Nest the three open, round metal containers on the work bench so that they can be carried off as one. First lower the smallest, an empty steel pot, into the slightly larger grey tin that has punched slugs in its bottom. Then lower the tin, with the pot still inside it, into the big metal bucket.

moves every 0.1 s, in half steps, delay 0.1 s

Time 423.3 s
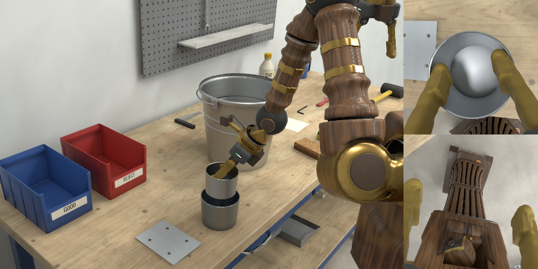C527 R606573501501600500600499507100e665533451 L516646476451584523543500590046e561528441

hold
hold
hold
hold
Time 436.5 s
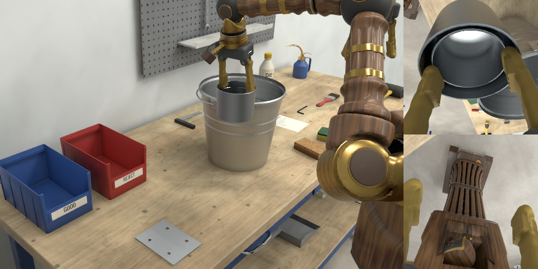C527 R606573501501600500600499507100e665533451 L527597507512598516418500558068e581534448

L530466590500450500500
L533468595500450500500
L536474601502452500500
L538480609502452500500
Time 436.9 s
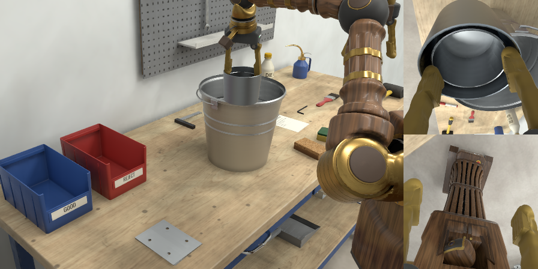C527 R606573501501600500600499507100e665533451 L531592522507598518405501532068e582539454

L538498607502456500500
L535522595500462500500
L527548570500472500500
L518558545
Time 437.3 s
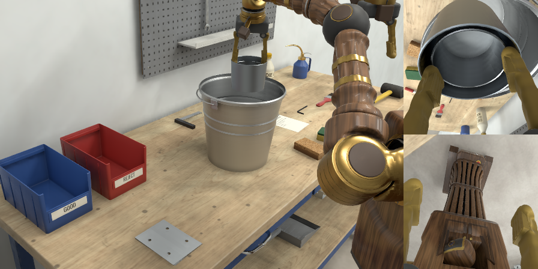C527 R606573501501600500600499507100e665533451 L537590539502598519400500510068e577548462

L510550523502492500500
L507530505
hold
hold
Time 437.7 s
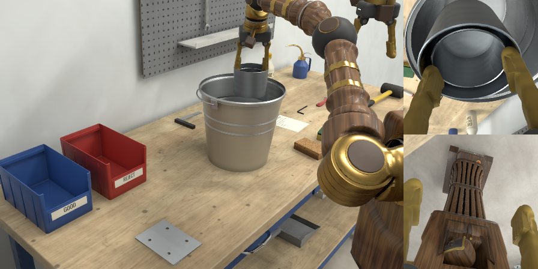C527 R606573501501600500600499507100e665533451 L540598549500598519400500500068e574554467

hold
hold
hold
hold
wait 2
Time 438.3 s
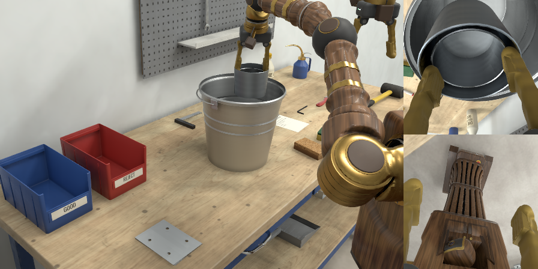C527 R606573501501600500600499507100e665533451 L540598550500598520400500501068e574554467

hold
hold
hold
hold
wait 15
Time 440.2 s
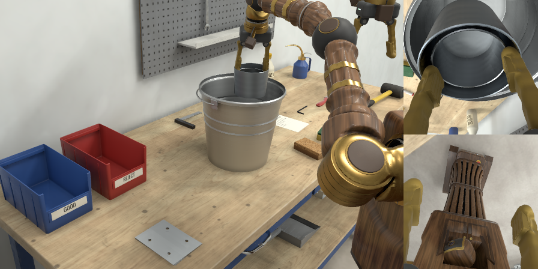C527 R606573501501600500600499507100e665533451 L540598550500598520400500501068e574554467

L497530488
L495556492
L494588499e471574537
L494608503
L492622505
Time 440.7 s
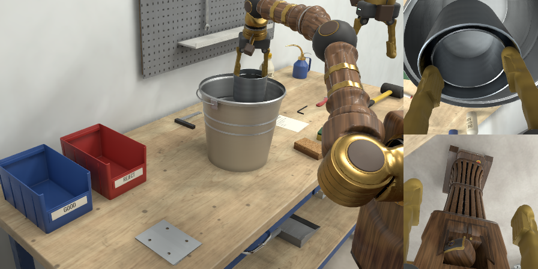C527 R606573501501600500600499507100e665533451 L540605551500598520400500500068e575557468

L493630507
L490634505
L490636505
L490632503
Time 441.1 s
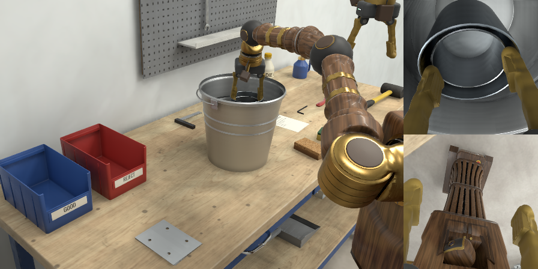C527 R606573501501600500600499507100e665533451 L538626554500598519400500500068e575566472

L492626501
L493614495
L495602490
L497584486500496500500
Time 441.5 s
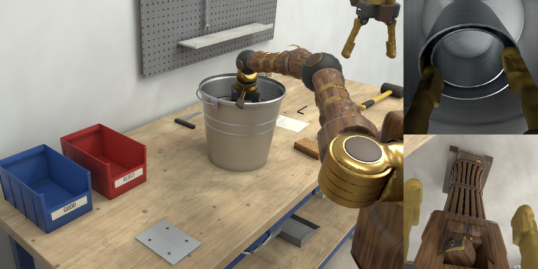C527 R606573501501600500600499507100e665533451 L537648556500598519400500500068e572577476

L497570484
L498552482e463578508
L496538480
L498522478
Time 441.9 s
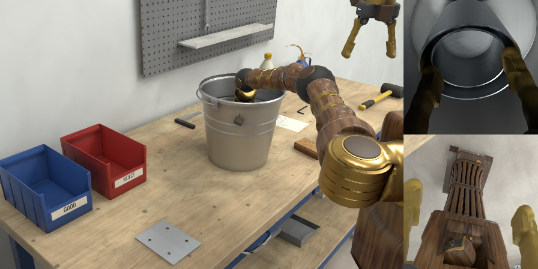C527 R606573501501600500600499507100e665533451 L537660557500598519400500500068e571585477

hold
hold
hold
hold
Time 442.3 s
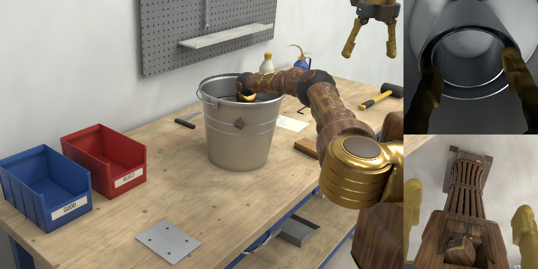C527 R606573501501600500600499507100e665533451 L537663558500598520400500500068e571587477

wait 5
L492506475498496498490
L492506475498496498490
L492506475498496498490
L494504476498496498494
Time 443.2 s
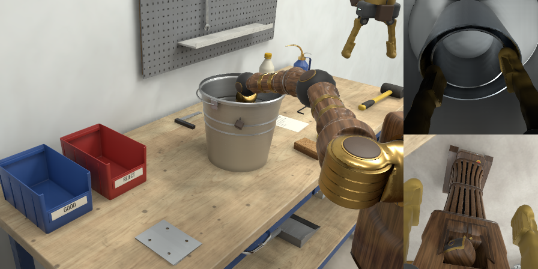C527 R606573501501600500600499507100e665533451 L537663558500598520400500500058e571587477

L494504476
hold
L494498476
L494480478
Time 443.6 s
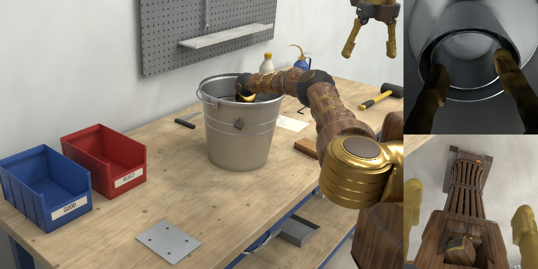C527 R606573501501600500600499507100e665533451 L537663557500598520400500500052e571587477

L496456478498498498505
L496428478
L498408474498498498520
L499392468
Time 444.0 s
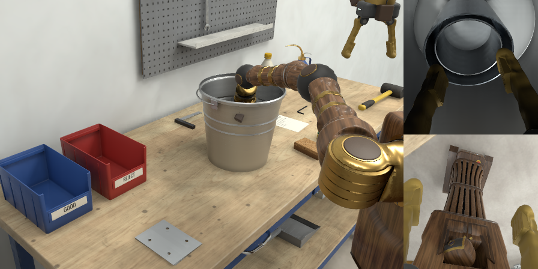C527 R606573501501600500600499507100e665533451 L537655558500598520400500501060e572583477

L500382462498496500525
L502378456498498500500e495464492
L502376454500498500515e497464490
L504378453
